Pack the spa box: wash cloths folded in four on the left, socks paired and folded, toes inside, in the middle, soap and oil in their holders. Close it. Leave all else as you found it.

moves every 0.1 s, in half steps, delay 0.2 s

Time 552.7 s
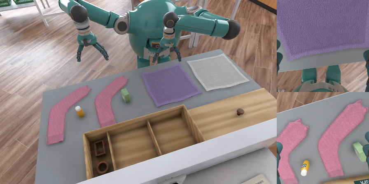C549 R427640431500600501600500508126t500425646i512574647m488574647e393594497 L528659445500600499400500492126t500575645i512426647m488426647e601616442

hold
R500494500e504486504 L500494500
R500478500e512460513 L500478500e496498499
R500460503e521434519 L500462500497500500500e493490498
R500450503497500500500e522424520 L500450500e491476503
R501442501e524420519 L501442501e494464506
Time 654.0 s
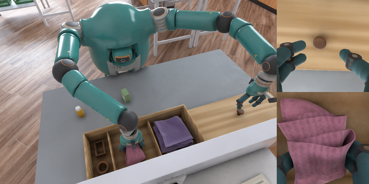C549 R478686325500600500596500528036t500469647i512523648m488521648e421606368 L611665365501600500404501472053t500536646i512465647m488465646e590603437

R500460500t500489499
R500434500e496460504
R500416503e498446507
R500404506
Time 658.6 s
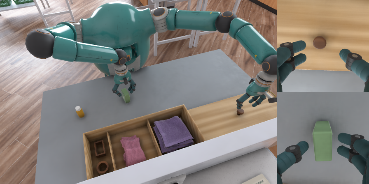C549 R467676400500600500589500546045t500468645i512531646m488530646e409579373 L611665365501600500404501472053t500536646i512465647m488465646e590603437

Rt500504500i500495500m500496500
Rt500504500i500495500m500495500
Rt500504500i500494500m500495500
Rt500504500i500495500m500495500
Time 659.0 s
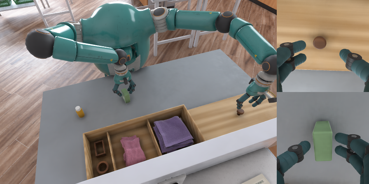C549 R467676400500600500589500546036t500473645i512525647m488526647e409579373 L611665365501600500404501472053t500536646i512465647m488465646e590603437

Rt500504500i500495500m500495500
Rt500504500i500494500m500495500
Rt500504501i500494500m500495500
Rt500499500i500500499m500498500
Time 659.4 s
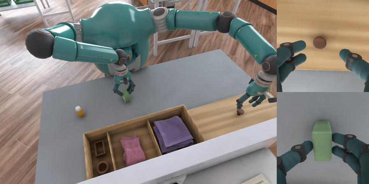C549 R467676400500600500589500546026t500477645i512520647m488520647e409579373 L611665365501600500404501472053t500536646i512465647m488465646e590603437

Rt500506498i500495498m500496498
Rt500512495i500491496m500492497
Rt500517494i500487496m500489496
Rm500489496
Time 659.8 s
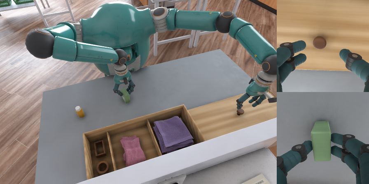C549 R467676400500600500589500546024t500478645i512519646m488519646e409579373 L611665365501600500404501472053t500536646i512465647m488465646e590603437

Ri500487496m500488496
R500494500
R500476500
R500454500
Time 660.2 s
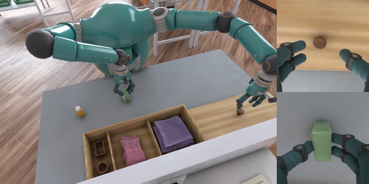C549 R467676400500600500589500546023t500479645i512519647m488519646e409579373 L611665365501600500404501472053t500536646i512465647m488465646e590603437

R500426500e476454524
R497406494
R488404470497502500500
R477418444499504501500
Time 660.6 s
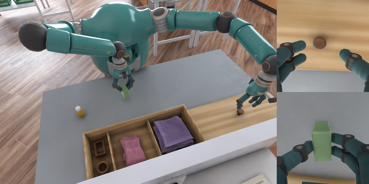C549 R467661400500600500589500546023t500479645i512519647m488519646e403571378 L611665365501600500404501472053t500536646i512465647m488465646e590603437

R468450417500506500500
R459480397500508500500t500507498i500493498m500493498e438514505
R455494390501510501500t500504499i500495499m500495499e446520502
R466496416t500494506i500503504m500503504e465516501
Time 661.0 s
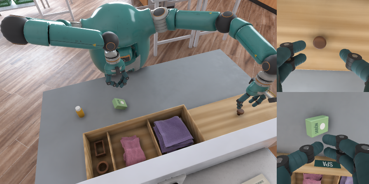C549 R460649383500600500591500542000t500494640i512506643m488507642e388570380 L611665365501600500404501472053t500536646i512465647m488465646e590603437

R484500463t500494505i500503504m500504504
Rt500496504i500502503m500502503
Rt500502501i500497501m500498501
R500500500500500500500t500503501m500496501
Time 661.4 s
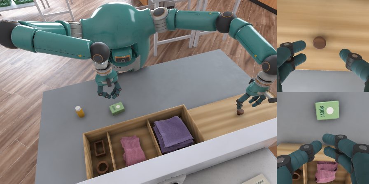C549 R456649372500600500592500539002t500489645i512508646m488509646e383573380 L611665365501600500404501472053t500536646i512465647m488465646e590603437

R499502499501504499500t500492500i500510500m500509500
R496504501503516494500t500482500i500520500m500518500
R490508504506530489500t500476500i500525500m500526500
R486514505510544485500t500473500i500527500m500525500
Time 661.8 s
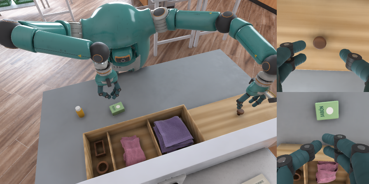C549 R455649373502600501594498535013t500484645i512514646m488514646e382573380 L611665365501600500404501472053t500536646i512465647m488465646e590603437

R481518507514554483500t500479500i500522500m500522500
R481520507517560483500e449514516
R480520508522562482500e447516520
R480520508523562483500e447520520
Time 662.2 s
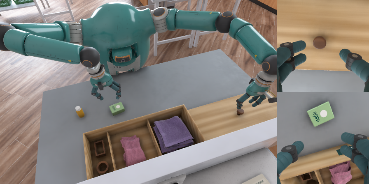C549 R452653374515599508599485496067t500457645i512541647m488541647e372576383 L611665365501600500404501472053t500536646i512465647m488465646e590603437

R480520508527562485500e450524520
R480520505529560486500e452522522
R479522507533558488500e454524522
R480520508534558489500
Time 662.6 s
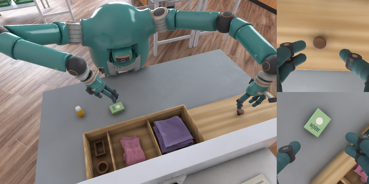C549 R448657376532594515583480448071t500455645i512543647m488543647e361581387 L611665365501600500404501472053t500536646i512465647m488465646e590603437

R480522508536556491500
R481526507536552491500
R486532505531542492500
R491540503518524496500
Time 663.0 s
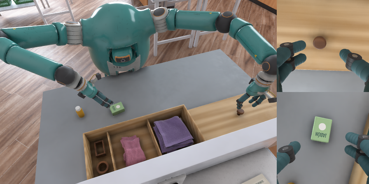C549 R444662378547585523553493415071t500455645i512543647m488543647e352587392 L611665365501600500404501472053t500536646i512465647m488465646e590603437

R497538500507508499500
R500522500
hold
hold
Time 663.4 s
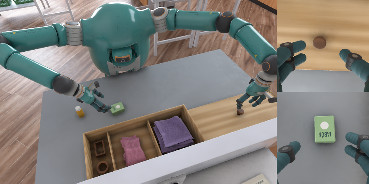C549 R443669378551582525543501410071t500455645i512543647m488543647e351590392 L611665365501600500404501472053t500536646i512465647m488465646e590603437

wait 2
R513512504
R527528510e524498476
R537544512500502500500e539502465
R541552513
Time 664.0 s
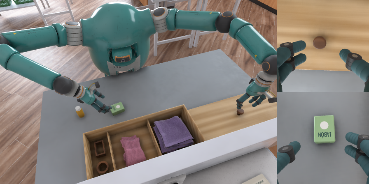C549 R445671379551582525543500410071t500455645i512543647m488543647e354590389 L611665365501600500404501472053t500536646i512465647m488465646e590603437

R528554512
R514548506
R504542501
R501534499
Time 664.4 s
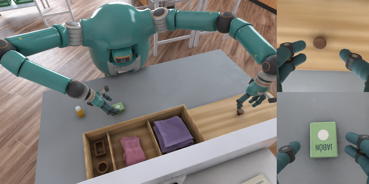C549 R452682381551583524542500409071t500455645i512543647m488543647e361594382 L611665365501600500404501472053t500536646i512465647m488465646e591603437

R501518499
R500506500
hold
hold
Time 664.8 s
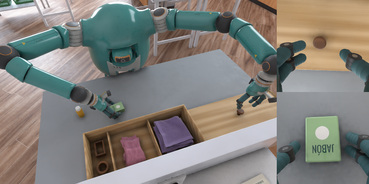C549 R452688381551583524542500409071t500455645i512543647m488543647e363596380 L611665365501600500404501472053t500536646i512465647m488465646e591603437

hold
Rt500504500i500496500m500496500
Rt500505500i500495500m500495500
Rt500505500i500495500
Rt500505500i500495500m500495500
Rt500505500i500495500m500495500
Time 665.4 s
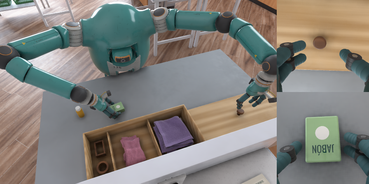C549 R452688381551583524542500409063t500459645i512539647m488540647e363596380 L611665365501600500404501472053t500536646i512465647m488465646e591603437

Rt500505500i500495500m500495500
Rt500505500i500495500m500495500
Rt500505500i500495500m500495500
Rt500505500i500495500m500495500
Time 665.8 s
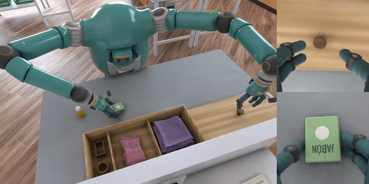C549 R452688381551583524542500409053t500465645i512534647m488536647e363596380 L611665365501600500404501472053t500536646i512465647m488465646e591603437

Rt500499500i500499500m500495500
Rt500501500m500499500
Rt500507499i500494499m500496499
Rt500515497i500490498m500492498
Rt500519495i500486497m500488497
R500496500t500517495
R500478500t500517496i500485497m500487498
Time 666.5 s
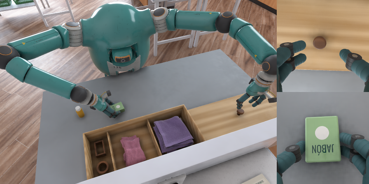C549 R452688381551583524542500409047t500468646i512532647m488532646e363596380 L611665365501600500404501472053t500536646i512465647m488465646e591603437

R500456500499500501500
R500432500497500503500e490458521
R500420503496500510500
R501438504488500528500
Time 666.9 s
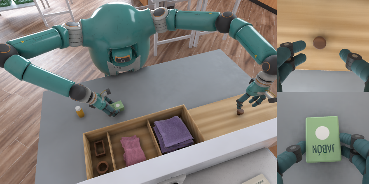C549 R452681381550583523542500409046t500468645i512532647m488532647e361591383 L611665365501600500404501472053t500536646i512465647m488465646e591603437

R503466506479500545500
R503486506474500553500
R503494506474500556500e626420487
R503496506474502556500
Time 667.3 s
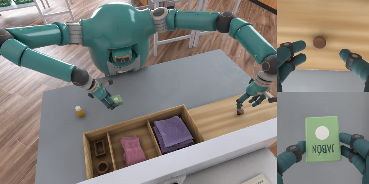C549 R452670382529595513543500410046t500468645i512532647m488532647e374575383 L611665365501600500404501472053t500536646i512465647m488465646e591603437

R501498504474502556500e636462491
R503500506474500556500
R503500506472500555500
R504500507472500555500
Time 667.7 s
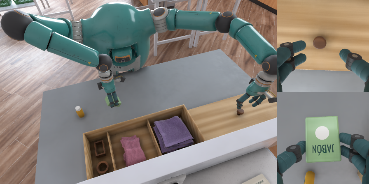C549 R451670383492600496542500409046t500468645i512532647m488532647e396566381 L611665365501600500404501472053t500536646i512465647m488465646e590603437

R503502509474500556500
R501504507475502555500
R500506506476502553500
R499518504478500546500
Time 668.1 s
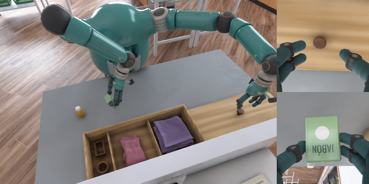C549 R451669383452585477543499410046t500468645i512532647m488532647e428565385 L611665365501600500404501472053t500536646i512465647m488465646e590603437

R499532504484500535500
R500538503491500520500
R501536501
R500534500e517528500
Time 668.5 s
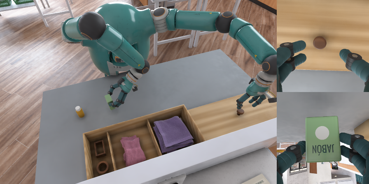C549 R450674384426557465542499409046t500468645i512532647m488532647e454579391 L611665365501600500404501472053t500536646i512465647m488465646e590603437

R500530500e516524502
R500520500
hold
hold
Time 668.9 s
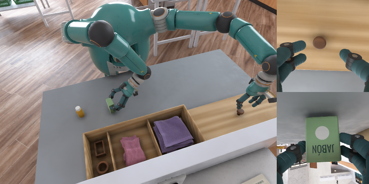C549 R450680384425556465542499409046t500468645i512532647m488532647e456584391 L611665365501600500404501472053t500536646i512465647m488465646e590603437

hold
hold
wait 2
R499498501
hold
